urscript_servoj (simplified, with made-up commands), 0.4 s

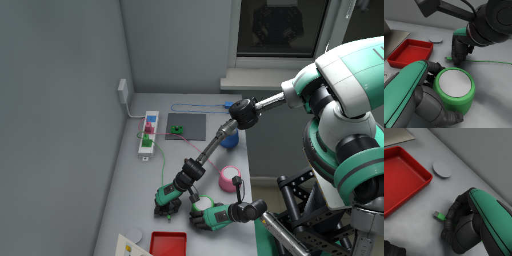R joints 65 10 -68 69 31 -64 54, 613 50 856, -1 10 -99, 99 10 0, 0, tips 18 40 105, 19 54 107, 7 44 70, -10 41 63, -21 39 56. L joints 22 44 -42 124 14 -56 93, 479 65 886, 22 -62 -76, -94 -33 -1, 77, tips 16 -4 124, 22 -96 125, 5 -97 125, -11 -91 122, -28 -90 109. Torso joints 271. Base. Camera 574 716 1962, -6 -70 -71, -100 9 -1
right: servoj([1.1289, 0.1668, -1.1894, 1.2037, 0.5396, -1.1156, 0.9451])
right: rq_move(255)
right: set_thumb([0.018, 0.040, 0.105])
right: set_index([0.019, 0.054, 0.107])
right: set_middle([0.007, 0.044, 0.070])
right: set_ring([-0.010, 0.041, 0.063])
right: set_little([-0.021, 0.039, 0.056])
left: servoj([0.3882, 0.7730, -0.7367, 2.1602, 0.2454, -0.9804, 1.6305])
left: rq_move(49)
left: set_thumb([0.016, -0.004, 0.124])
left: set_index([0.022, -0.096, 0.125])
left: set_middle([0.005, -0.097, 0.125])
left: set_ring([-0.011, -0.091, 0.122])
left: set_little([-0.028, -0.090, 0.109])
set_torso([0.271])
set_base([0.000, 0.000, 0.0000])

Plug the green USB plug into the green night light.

right: servoj([1.1325, 0.1664, -1.1868, 1.2045, 0.5435, -1.1207, 0.9423])
right: set_thumb([0.019, 0.045, 0.103])
right: set_index([0.020, 0.047, 0.104])
right: set_middle([0.007, 0.044, 0.068])
right: set_ring([-0.010, 0.041, 0.061])
right: set_little([-0.022, 0.041, 0.054])
left: servoj([0.3836, 0.7686, -0.7437, 2.1473, 0.2394, -0.9753, 1.6292])
left: rq_move(89)
left: set_thumb([0.016, -0.054, 0.112])
left: set_index([0.020, -0.065, 0.124])
left: set_middle([0.005, -0.078, 0.124])
left: set_ring([-0.011, -0.084, 0.122])
left: set_little([-0.028, -0.091, 0.108])
set_base([0.000, 0.000, 0.0003])
